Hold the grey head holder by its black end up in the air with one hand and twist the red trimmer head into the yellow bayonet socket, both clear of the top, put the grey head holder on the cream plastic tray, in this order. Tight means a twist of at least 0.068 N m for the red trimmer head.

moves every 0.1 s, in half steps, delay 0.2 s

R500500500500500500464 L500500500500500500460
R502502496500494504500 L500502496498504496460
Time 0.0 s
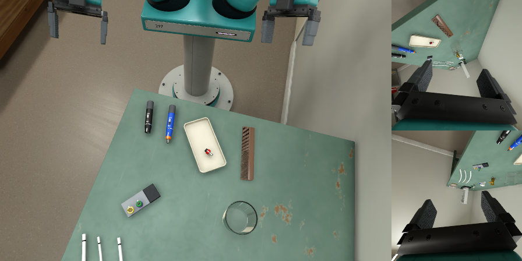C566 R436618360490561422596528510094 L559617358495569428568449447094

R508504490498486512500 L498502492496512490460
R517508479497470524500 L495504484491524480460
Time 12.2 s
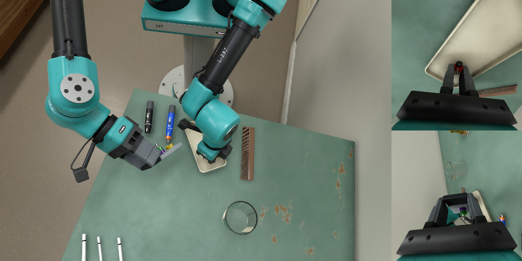C566 R481636291575552458445583506043 L519685310501600492566505575015

L500462500500498500500
L498456502502490504500
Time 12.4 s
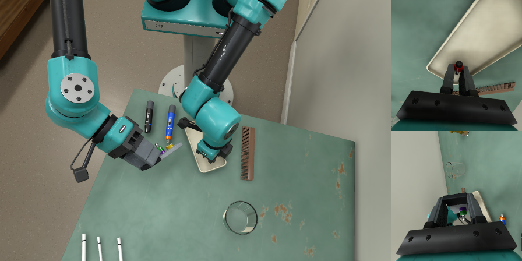C566 R481636291575552458445583506043 L519682310501600491566506575015

L494458504504480512500
L488458508505464522500
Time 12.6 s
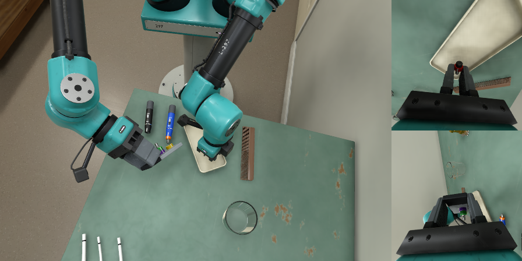C566 R481636291575552458445583506043 L519677310501600491564506576015

L480460509509448532500
L472464511513440536500
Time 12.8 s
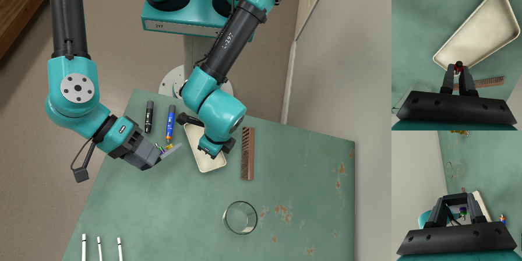C566 R481636291575552458445583506043 L518673310496600493556508583015

L467464515517438539500
L465466517521438539500
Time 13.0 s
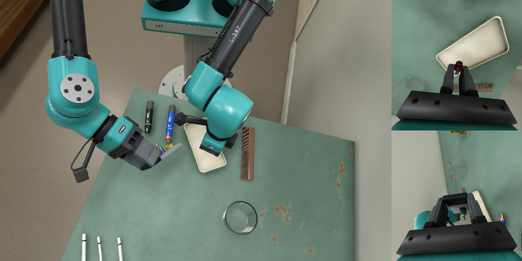C566 R481636291575552458445583506043 L516669311484599494535511593015

L463466517523440539500
L461466519525440539500
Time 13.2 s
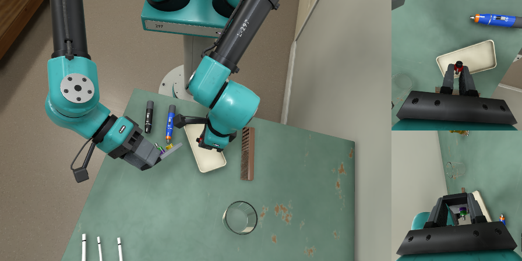C566 R481636291575552458445583506043 L512665313471596495510508599015

L461466519527440539500
L463466517531442539500
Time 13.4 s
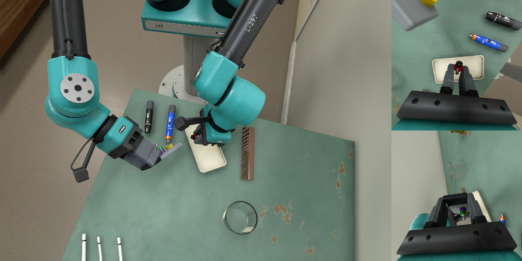C566 R481636291575552458445583506043 L508661315459591495487499599015

L466470513533444539500
L470472509535446539500
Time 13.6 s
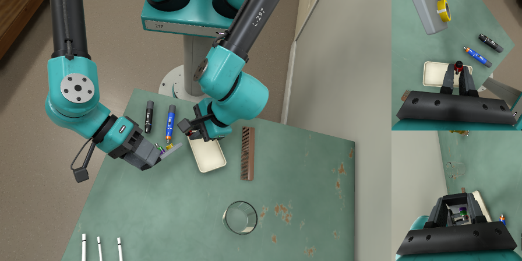C566 R481636291575552458445583506043 L503657317447585493465486593015

L472474505537448539500
L474478499539450539500
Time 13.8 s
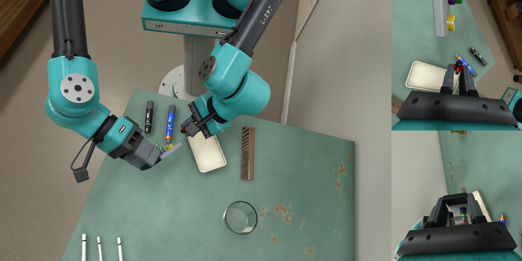C566 R481636291575552458445583506043 L499654318437577491450469581015

L476480495543452540500
L478482491545452540500
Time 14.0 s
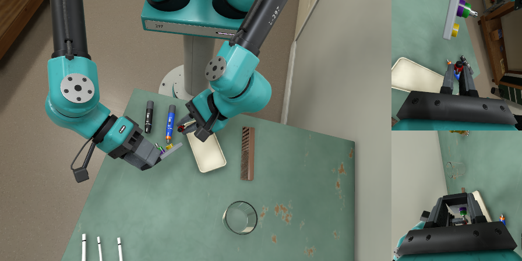C566 R481636291575552458445583506043 L496651319428569488442450564015

L480482489547452540500
L480484489547454540500
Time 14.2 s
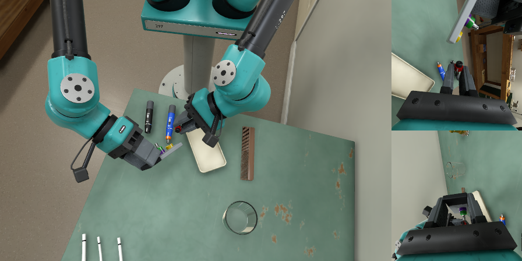C566 R481636291575552458445583506043 L494649318421560484440433543015

L480484489547458540500
L482486487549460538500
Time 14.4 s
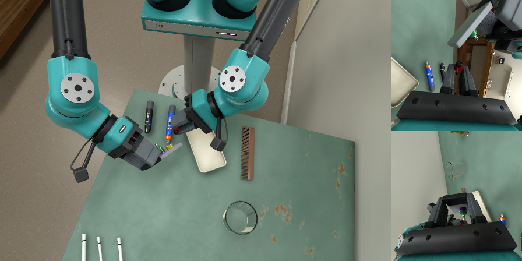C566 R481636291575552458445583506043 L491646317416551479446418519015

L482488487549462538500
L481488485547464538500
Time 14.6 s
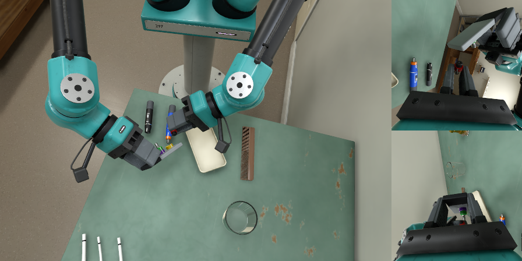C566 R481636291575552458445583506043 L489645315413542474457410496015

L483490485543468534500
L485492485533478527500
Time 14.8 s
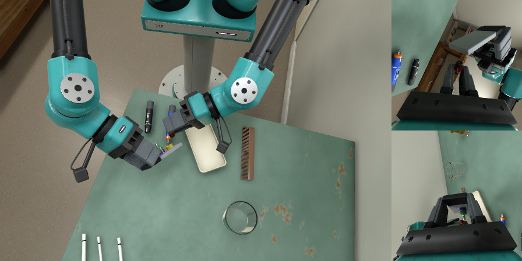C566 R481636291575552458445583506043 L487643314412535468473408473015

L486496488521486519500
L490500492
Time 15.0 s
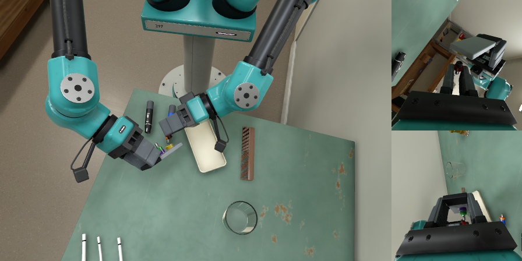C566 R481636291575552458445583506043 L485642312412530463487411457015

L494500496502498502500
L496500498
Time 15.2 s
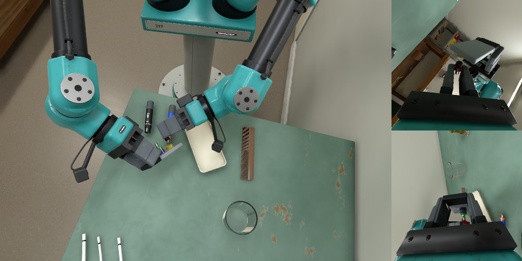C566 R481636291575552458445583506043 L484642311412527461495413450015

hold
hold
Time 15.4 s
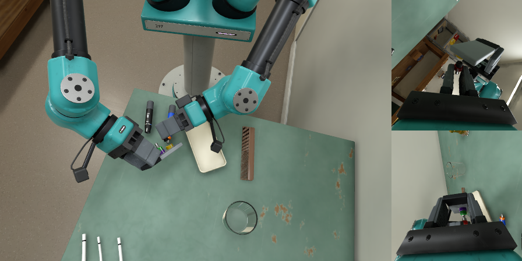C566 R481636291575552458445583506043 L483642311412527461495413450015

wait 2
L502502496
L504504492
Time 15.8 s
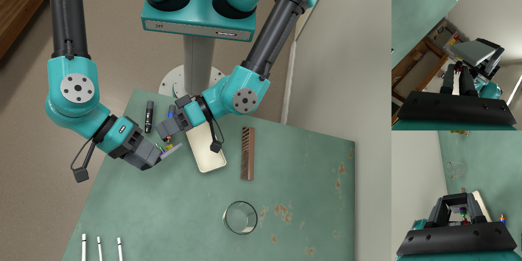C566 R481636291575552458445583506043 L483642311412527461495413450015

L504504492500502502500
L504502492
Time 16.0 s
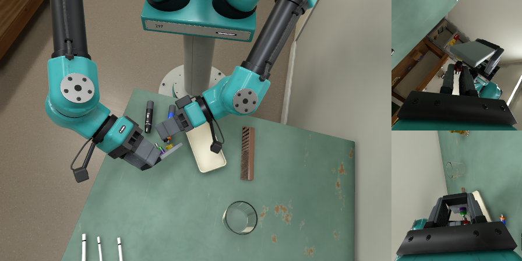C566 R481636291575552458445583506043 L483642310412527461495413450015

hold
hold
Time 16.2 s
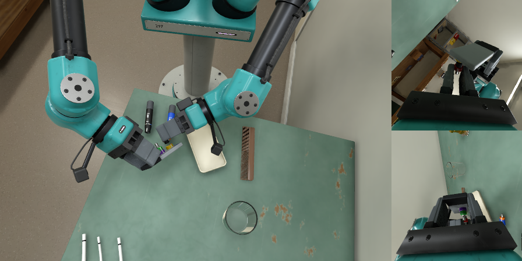C566 R481636291575552458445583506043 L484643309411527462495413450015

hold
hold
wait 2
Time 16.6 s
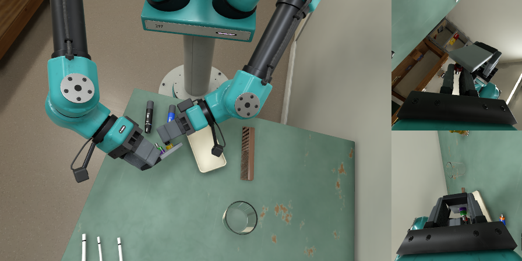C566 R481636291575552458445583506043 L484643309411526462495413450015

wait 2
L502502498
hold
L502502496
L504502494
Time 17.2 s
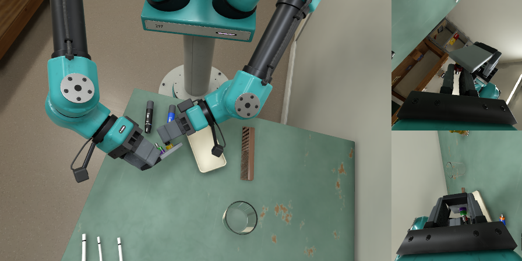C566 R481636291575552458445583506043 L484643309411527462495413450015

L504504494
L504504494
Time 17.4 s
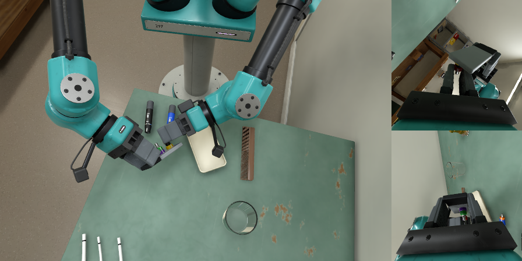C566 R481636291575552458445583506043 L484643308411526462495413450015

L504502494
L502502496
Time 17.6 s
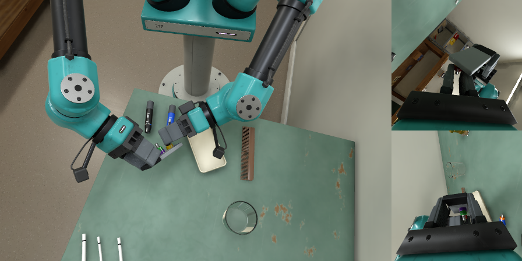C566 R481636291575552458445583506043 L485644308411526462495413450015

hold
L500500498502498500500
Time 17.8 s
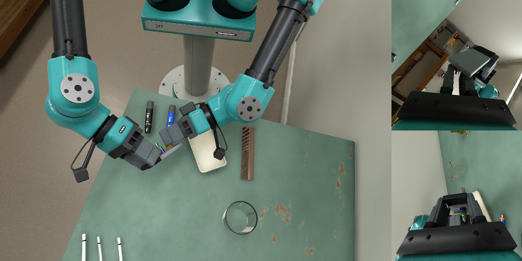C566 R481636291575552458445583506043 L485644307411526462495413450015

hold
hold
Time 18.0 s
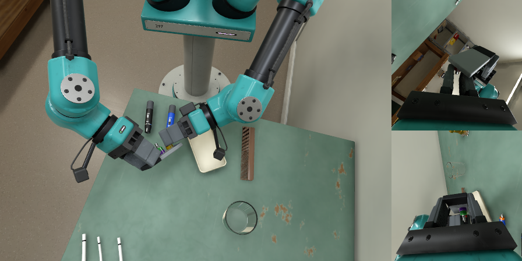C566 R481637291574552458445583505043 L485644307411526462495413450015

L500500500502502496500
L500500500508506488500
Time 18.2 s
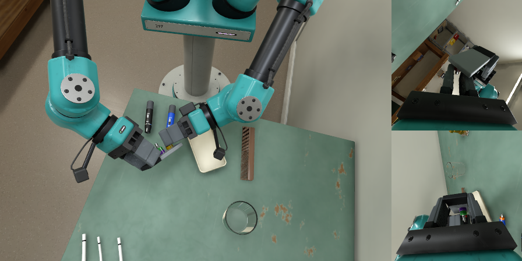C566 R481637291574552458445583506043 L485644307412527462495414450015

L500500502513510482500
L500502500515512477500
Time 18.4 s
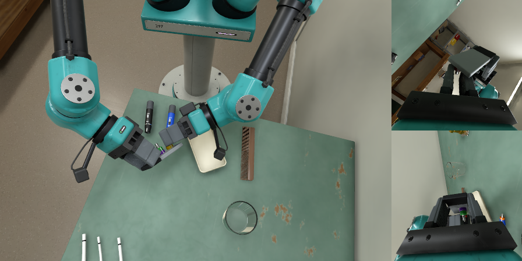C566 R481637291575552458445583506043 L486644307412529464493414449015

L500502500517512475500
L500500500519514475500
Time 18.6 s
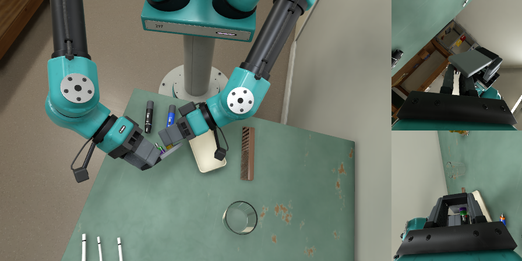C566 R481637291575552458445583506043 L486644307413538469484418445015

L500502500519514475500
R498500500 L500502500517512475500
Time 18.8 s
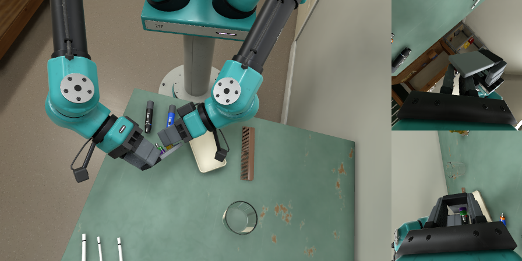C566 R481636291575552458445583506043 L486644307416548477473424441015

L500500500517512475500
L500500500519514475500
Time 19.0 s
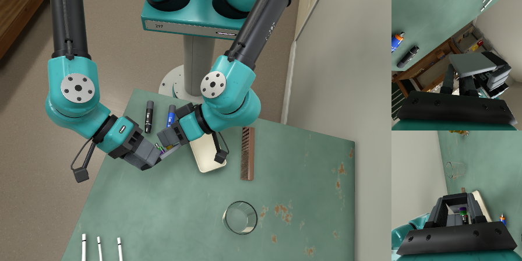C566 R481636291574552458445583506043 L486644307420558485462432437015

L500502500519514473500
L500500500517514473500
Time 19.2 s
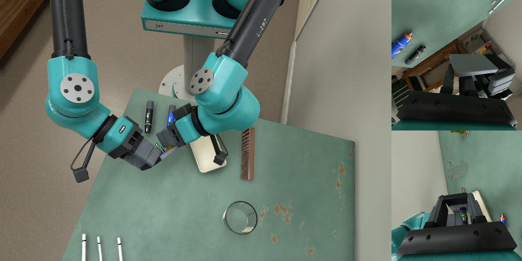C566 R481636291575552458445583506043 L486644307426567493453440435015

L500500500517514475500
L500500500517512475500
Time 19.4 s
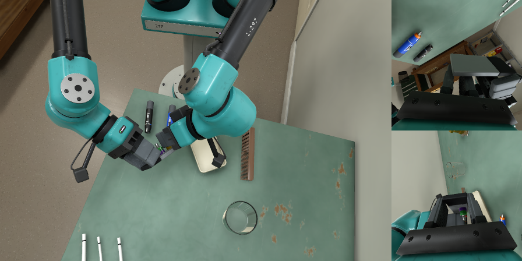C566 R481636291575552458445583506043 L486644307433574502443451434015

L500500500519514473500
L500500500519514475500
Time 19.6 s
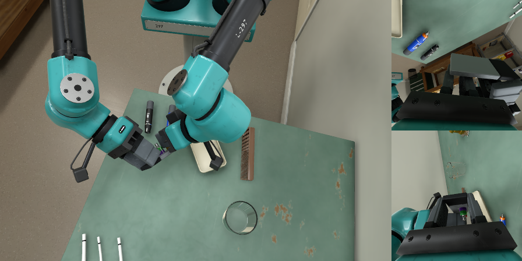C566 R481636291574552458445583506043 L486644307441580511435461435015

L502500500515512479500
L502500500511508484500
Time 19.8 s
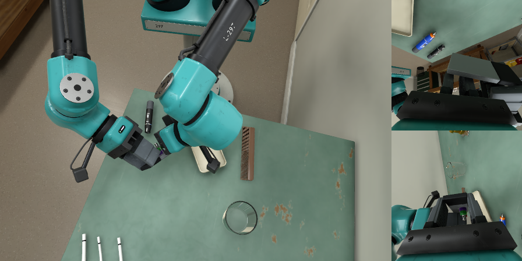C566 R481636291574552458445583506043 L486644307450585520428473436015

L500500500506504490500
hold
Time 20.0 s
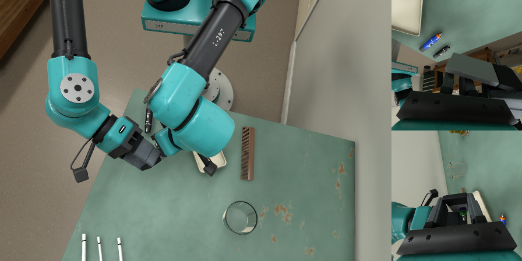C566 R481636291575552458445584506043 L486644308458587526424481438015

hold
hold
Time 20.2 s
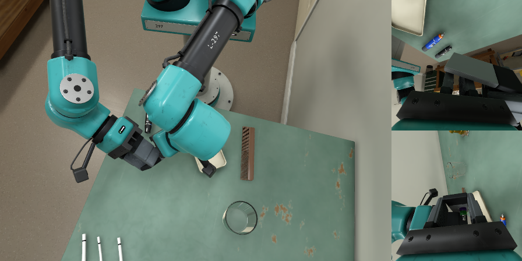C566 R481636291575552458446584506043 L486644308460588527423484438015

L498498504
hold
L498498504
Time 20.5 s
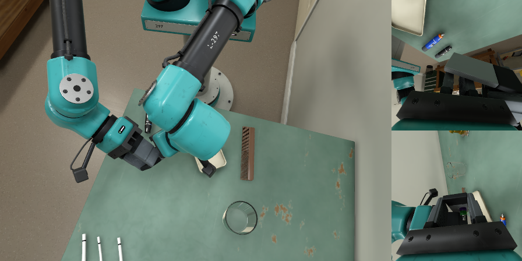C566 R481636291575552458446584506043 L486645308460588527423484438015

hold
hold
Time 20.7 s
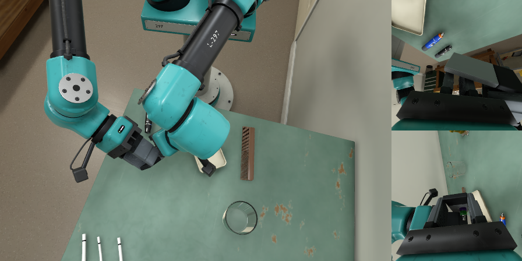C566 R480636291575552459446584506043 L486644308460588527423484438015

hold
L500500500500500500500
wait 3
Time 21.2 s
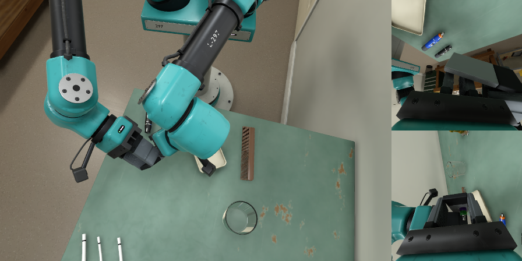C566 R480636291575552459445584506043 L486644308460587527423484438015

L500500500500500500500
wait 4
L500500500500500500510
L500500500500500500504
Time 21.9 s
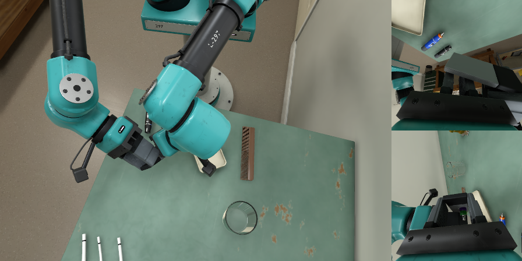C566 R480636291575552459445583506043 L486644308459587527423484438015

L500498500
L500492502
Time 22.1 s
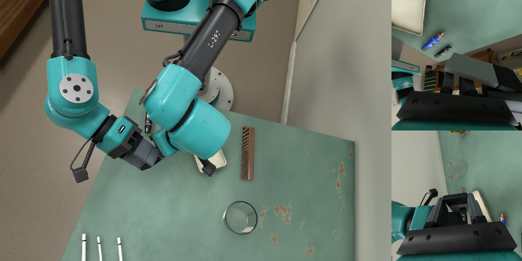C566 R480636291575552459445583506043 L486644308459587527424483438017

L502486502498500502500
L506480498496498508500
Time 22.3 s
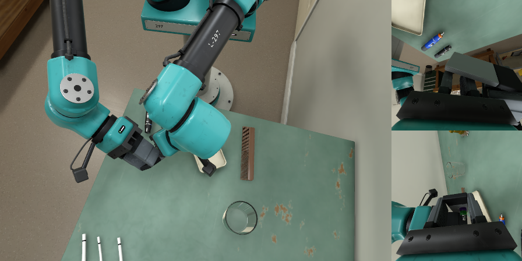C566 R480637291575552458445583506043 L486644308459587527424484438018

L512474494496496508506
L518464491
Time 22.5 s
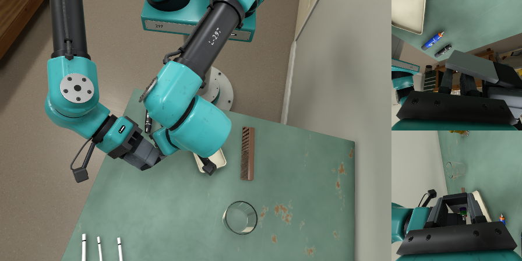C566 R480636291575552458445583506043 L486643308459587526424483438018

L530452487
L553434480498500500500
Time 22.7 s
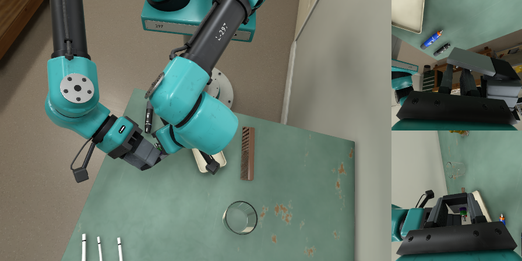C566 R481637291575552458445583506043 L487640307456586524425479437020

R506502504504498504500 L573426481494498496500
R518508513508492512500 L587432485488496492500
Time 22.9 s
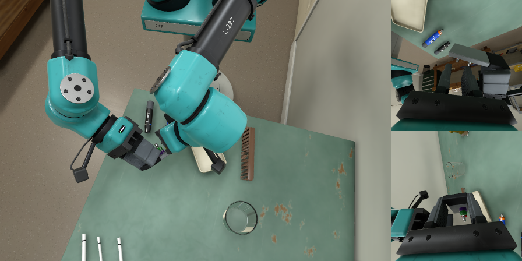C566 R480637291575552458445583506043 L490635306456586524425479437024

R537516523513482522500 L596444491482494487500
R555526534521472535500 L600456496479492485500
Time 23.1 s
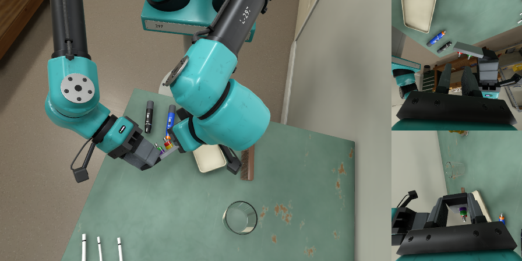C566 R481637291574553459444583506043 L498627304456587522426479437024

R567532542526468543500 L606466498477492485500
R568538544526466545500 L610474502475492485500
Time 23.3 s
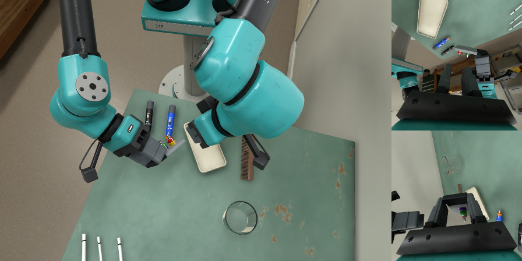C566 R485638294572561467437577506043 L509620303460590515426478437024

R566542544526466547500 L612480506475492483500
R562548544528466547500 L614486508475492483500
